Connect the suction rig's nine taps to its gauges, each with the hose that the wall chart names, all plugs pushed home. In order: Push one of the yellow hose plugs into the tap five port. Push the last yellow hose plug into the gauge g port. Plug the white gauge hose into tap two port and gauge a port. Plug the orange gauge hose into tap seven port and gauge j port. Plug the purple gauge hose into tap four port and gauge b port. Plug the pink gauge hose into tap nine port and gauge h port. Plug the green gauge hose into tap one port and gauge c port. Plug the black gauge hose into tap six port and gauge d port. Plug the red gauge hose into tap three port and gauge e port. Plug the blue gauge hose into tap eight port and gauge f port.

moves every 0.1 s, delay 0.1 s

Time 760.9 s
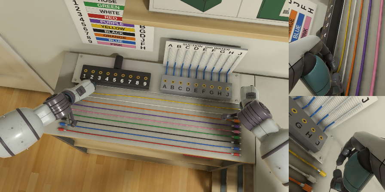C570 R609750333534594494516500599003t524541633i527575635m509554593e638684208 L428768362473586543421505439000t524458633i528433635m509447592e341695247

L498507503498499501500i501504500
Li500504500
Li500504500
Lt500495499i500502499m500499501
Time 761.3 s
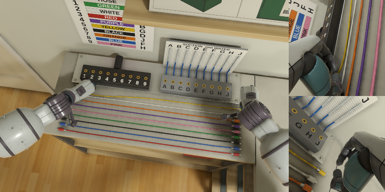C570 R609750333534594494516500599003t524541633i527575635m509554593e638684208 L428768362473586543421505439000t524458633i528436635m509447591e341695247

Lt500494498i500502499m500499499
hold
Lt501496499m500499498
L498504502i501503499
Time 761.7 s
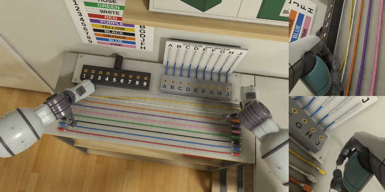C570 R609750333534594494516500599003t524541633i527575635m509554593e638684208 L428768362472586543421505439000t524455632i528437634m509447590e341695247

L499499500t501496499m500499499
L499493498t501495498i501504498m500499499
L500488498t501494498i501505498m500500499
L501486499i501506497m500500498
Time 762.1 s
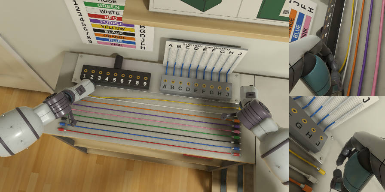C570 R609750334534594494516500599003t524541633i527575635m509554593e638684208 L427765362472586541421504438000t524454633i529437635m509445588e341693247

L502485500t501493497
L502487500t501492497i501507496
L501493500t501492496i501508495m500500499
L500498500t501491496
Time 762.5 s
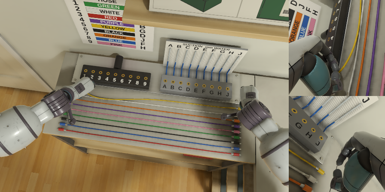C570 R609750333534594494516500599003t524541633i527575635m509554593e638684208 L428760361472587541421504438000t525454633i530437635m509446587e341692247

Li500509494m500500499
Lt501490495i500510494m500500499
Lt501489495
Lt502489494i502511493m500500499
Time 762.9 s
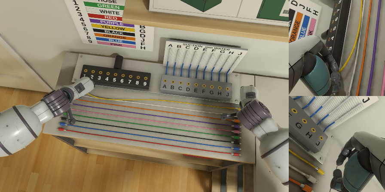C570 R609750333534594494516500599003t524541633i527575635m509554593e638684208 L428760361472587541421504438000t524454633i528437635m509446585e341692247

Lt502488494
Lt502487493i502512492m500500499
Lm500500499
Lt501486493i501513492
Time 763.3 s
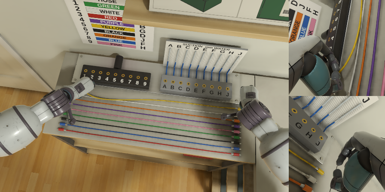C570 R609750333534594494516500599003t524541633i527575635m509554593e638684208 L428760361472587541421504438000t524453634i529437635m509446584e341692247

Lt502486492i502514491m500500499
Lt502485492
Li503515490m500499499
Lt502484491
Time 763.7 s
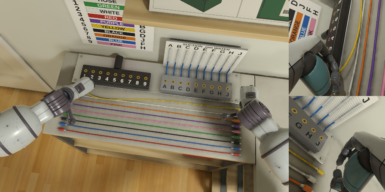C570 R609750333534594494516500599003t524541633i527575635m509554593e638684208 L428760361472587541421504438000t524453634i528437636m509445583e341692247

Lt503483491i504515489m500500499
Lt503482490i504516488m500500499
R498503501501502500500
R494510503501508499500 Li504517488m500500499
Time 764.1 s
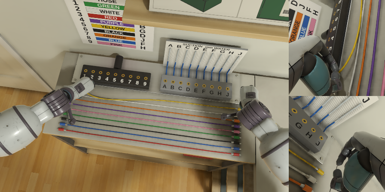C570 R609751334534594494518500598003t524541633i527575635m509554593e638684208 L428760361472587541421504438000t524453634i528437636m509445582e341692247

R490517504501513498500 Lt503481489m500500499
R489520504502515497500 Li504518487
R491519503502516497500 Lt503480488m500500499
R494517503502517498500e485504521 Li504519486m500500499
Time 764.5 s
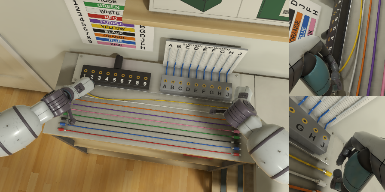C570 R605758335535593489538497592003t524541633i527575635m509554593e633687217 L428761361472587541421503438000t524453634i528437636m509445581e341692247

R495516502502516498500 Lt504479488
R496515501501512498500 Lt504479487i505520485m500499499
R497516501500508498500 Lt504478487
R498514501 Lt504478486i505521484m500500499
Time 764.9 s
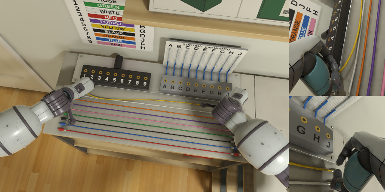C570 R603765335534593484555494583003t524541633i527575635m509554593e628690224 L428760361472587541421504438000t524453634i528437636m509444580e341692247

R499512500 Lt504477486m500500499
R501508500
R500506500
Lm500500499
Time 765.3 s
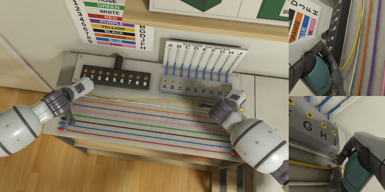C570 R603769335535592484555494583003t524541633i527575635m509554593e627692225 L428760361472587541421504438000t524453634i528437636m509444579e341692247

hold
Ri500500501
hold
R501501500
hold
R501502500
hold
R501502500
R501503500
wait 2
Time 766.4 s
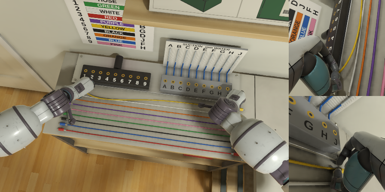C570 R603769336535593485555493583003t524541633i527575635m509554593e627692225 L428760361472587541421504438000t524453634i528437636m509444578e341692247

Ri499500500
R501504500
R501505500
R501506500
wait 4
R501506500
Ri499501501
hold
hold
Rt500503500i500498501
Rt500505500i501496501
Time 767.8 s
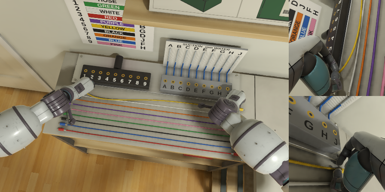C570 R603770336535593485555492583002t524542633i527575635m509554593e627693225 L428760361472587541421504438000t524453634i528437636m509444578e341692247

hold
R501507500t500504500i501495500
Rt500503500i501495500
Rt500503500i501494500
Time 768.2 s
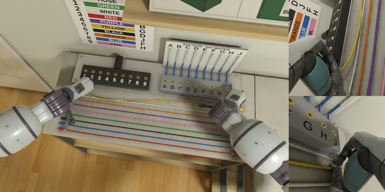C570 R603769336535593485555492583000t524547633i527572636m509554593e627693225 L428760361472587541421504438000t524453634i528437636m509444578e341692247

Rt500503500
Rt500504500i501494499
Ri500498499
Rt500504500i500499499
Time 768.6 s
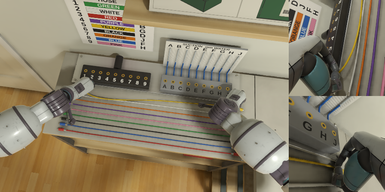C570 R603769336535593486555492583000t524550634i527569636m509554593e627693225 L428760361472587541421504438000t524453634i528437636m509444578e341692247

Rt500502498i501497498
Rt500503498i501495498m500500498
Rm500500497
Rm500500497
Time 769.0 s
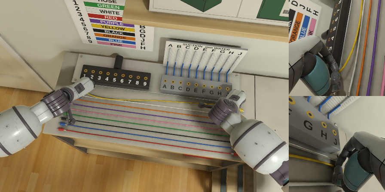C570 R603770336535593486555492583000t525551633i527568635m509555591e628693225 L428760361472587541421504438000t524453634i528437636m509444578e341692247

Rm500500498
R501502500
R501496500
R500490501t500503498m500500499
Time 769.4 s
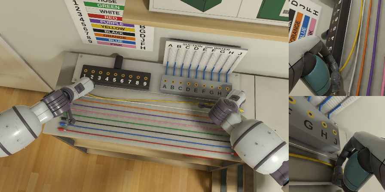C570 R603769335535593485555493583000t525551633i528568635m509555589e628692224 L428760361472587541421504438000t524453634i528437636m509444578e341692247

R499486501
R498484500i501496498m500500498
R499485500t500504498m500500498
R499490500i501495498m500500497
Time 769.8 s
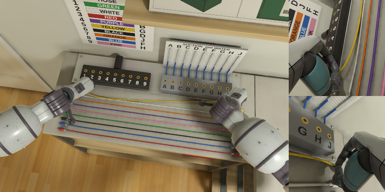C570 R603763336535593484555494583000t525551633i528567635m509555588e628690224 L428760361472587541421504438000t524453634i528437636m509444578e341692247

R500496500t500505497m500500497
Rt501506497i501494497m500500497
Rt500507496i501493496m500500497
hold
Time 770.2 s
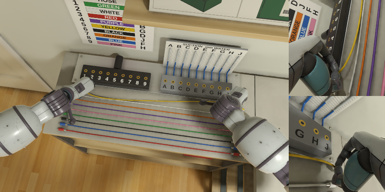C570 R603762336534592484555494583000t525551633i528567635m509555584e628690224 L428760361472587541421504438000t524453634i528437636m509444578e341692247

Rt500508496m500500498
Ri502492496m500500498
R500497500501500501500t501509495i502491495 L500497501499500499500
R500486501502498507500t501510495m500501498e508495490 L501486502496498493500
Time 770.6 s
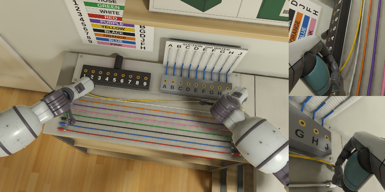C570 R603761336534593484555494583000t525551634i528567636m509555582e628690224 L428760361472587541421504438000t524453634i528437636m509444578e341692247

R499475501504497512500t501510494i501490494m500501498e513491483 L503474502493495488500e499490498
R496470502505496515500t501511494e514493481 L506469502492494486500e501489500
R494470504505496516500t501510494e513496482 L509469505491494485500e503492502
R492473507505496516500t501512493i502489493m500500499e511498485 L512474507491495484500e505495504
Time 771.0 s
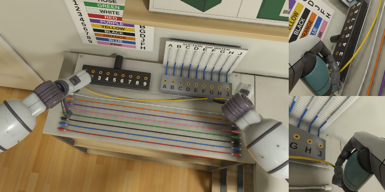C570 R600750337516598492551499586000t524551634i527567636m509556580e633687217 L431748362487595528428511431000t524453634i528437636m509444578e341688247

R490476509506496517500t502512493i503488493e509499487 L515476508491495484500
R488477510506496517500t502513493m500500501 L518477508491494484500
R487478510505496516500t501513492i502487492 L520478508491494484500
R485482510505496516500t501512493i496489493 L520482508491494485500
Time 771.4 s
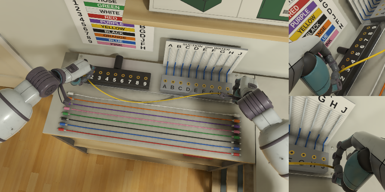C570 R594740342492600501546503589000t524554632i534563634m509556580e636687212 L440738365509599514437517424000t524452634i528437636m509444578e345687250

R485484512506496517500t503512493i497490494m500499502 L521484509491494485500
R485487512506496517500t505513493i501488493 L522487509491494484500
R485490511505496517500t505506497i501493497 L522489508492494484500
R485492511506496516500t505504498i501495498m500500502e502508498 L521491508492494485500e510504510
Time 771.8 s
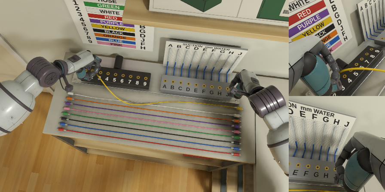C570 R586733347468595507539506592000t520553632i528565635m509555582e637690211 L450732368531595502449518416000t523452634i528437636m509444578e349689255

R485494511506496516500t505506497i501494496m500500503 L520493508491495484500e510505510
R486495511506496517500m500500499 L520496508491494484500
R488499510506496517500t504505497i501495497m500500496 L518499507492494484500
R488502509505496517500t503503498i501497498m500500496 L517501506492494484500
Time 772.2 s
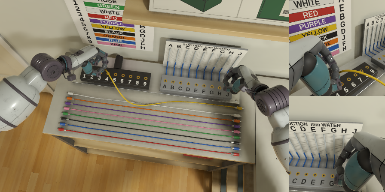C570 R580731352450585512533506594000t521552632i528565635m509555583e637694211 L459729370549587493459517410000t523452634i528437636m509444578e353690258

R489503508505496516500t503499500i501500500m500500497 L514503505491494485500
R490505507506496516500i501501500m500501500 L512505504491494485500
R493507506506496517500m500500502 L511506504492494484500
R494509505505496517500t502500499m500500504e498526499 L509508503492494484500e500518500
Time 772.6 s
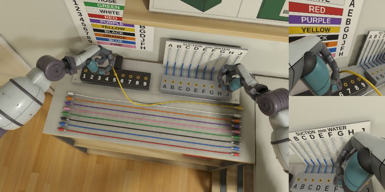C570 R574731355428568515525505597000t522550633i529566636m509555580e637705211 L466730372571570487471512405000t524452634i528437636m509444578e355699260

R495510505505496517500i500500499m500499504e497528499 L508509502491494484500e500518499
R496510504506496517500m500500503e495532499 L505511501491494484500e499521498
R498513503505496516500m500500502 L504512501492494485500e499523497
R498514502504497513500t501501500 L502513501493495487500e498522495
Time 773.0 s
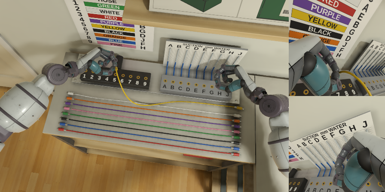C570 R572734357415550515519502598000t522550632i529567635m509555584e636714211 L469733372584552486480504402000t524452634i528437636m509444578e355705260

R498515501504498510500i500499500 L501514500495497490500e499520496
R500509500502499506500 L500508500497498494500
L501503499
hold
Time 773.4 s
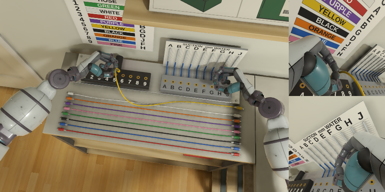C570 R572738358409539515516500599000t523550632i529566635m509555585e633725211 L470736373590540486485500401000t524452634i528437636m509444578e354713258

hold
hold
hold
R499501500
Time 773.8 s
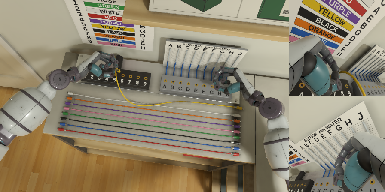C570 R571738357409539514516500599000t523550632i529566635m509555585e633725211 L470737373590541486485500401000t524452634i528437636m509444578e354713258

hold
Rt501502500
hold
hold
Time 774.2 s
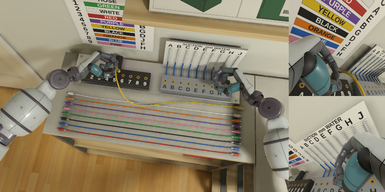C570 R571738357409539514516500599000t523551632i529566635m509555585e633725211 L470736373590541486485500401000t524452634i528437636m509444578e354713258

L500500500500500501500
L501502500501500506500
L502505500502501511500
R500500500 L503507500502501514500
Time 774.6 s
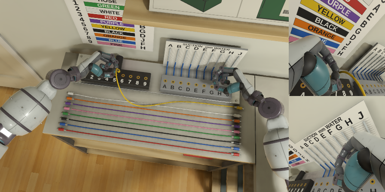C570 R571738357409539514516500599000t523551632i529567635m509555585e633725211 L470738373587548487484500401000t524452634i528437636m509444578e355708259

L503507501502500515500
Rt501501499 L502506501502500515500e506468507
L502507500502500515500
L502507500502500515500
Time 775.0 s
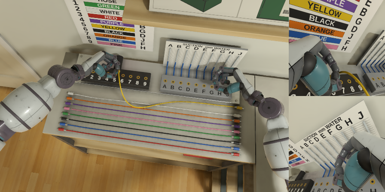C570 R571738358409539514516500599000t523551632i529566635m509555585e633725211 L471742373575566488484500401000t523452634i528437636m509444578e357697262

L502508500502500515500
Rt501501500 L502508501502500515500
L502508501502500514500
L502504501501500509500
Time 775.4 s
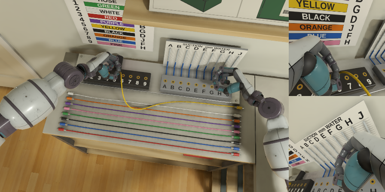C570 R571738357409539514516500599000t523550632i529566635m509555585e633725211 L471746373559580491484500401000t523452634i528437636m509444578e362687265

L501501500
hold
hold
hold
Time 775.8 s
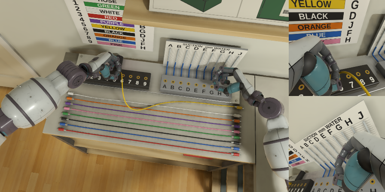C570 R571738358409539514516500599000t523550632i529566635m509555585e633725211 L471747373557582491484500401000t523452634i528437636m509444578e362686265

hold
hold
L499500496e497495497
L497500494
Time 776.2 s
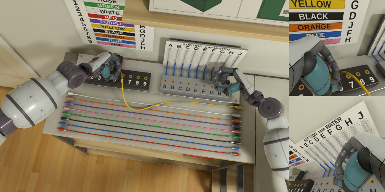C570 R571738358409539514516500599000t523550632i529566635m509555585e633726211 L471747373557582491484500401000t523452634i528437636m509444578e362685265

L497502496
L498506499
L499508500
L499506501
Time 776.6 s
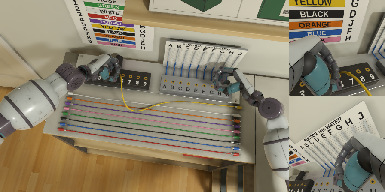C570 R571738357409539514516500599000t523550632i529566635m509555585e633726211 L470749372557582491484500401000t523452634i528437636m509444578e361686264

L499504502
L499503501
L498503501
L498503502
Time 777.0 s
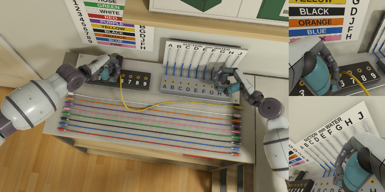C570 R571738357409539514516500599000t523550632i529566635m509555585e633726211 L470750372557582491484500401000t523452634i528437636m509444578e361687264

L497502503499500494500
L495502504498500488500
L492503505498500485500
L492503505498500484500
